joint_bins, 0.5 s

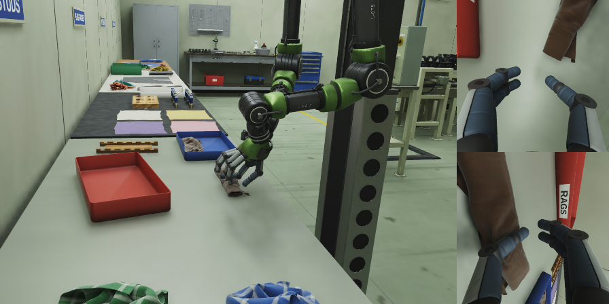R joints -58 -13 82 -16 -62 65, 367 1 862, 84 0 -55, 55 0 84, 14, tips 0 -15 145, 12 16 147, -12 16 147. L joints 2 -18 101 17 -101 5, 352 172 896, 38 -18 -91, -91 -24 -33, 40, tips 0 29 146, 12 -28 147, -12 -28 147. Torso joints 830. Base. Camera 637 1257 1316, -22 -93 -29, -98 21 4

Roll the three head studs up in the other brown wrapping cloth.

120 125 131 127 126 136 42 128 126 129 128 128 128 128 128 128 128 128 128 128 128 128 80 128 128 128 128 128 128 128 128 128 128 128 128 128
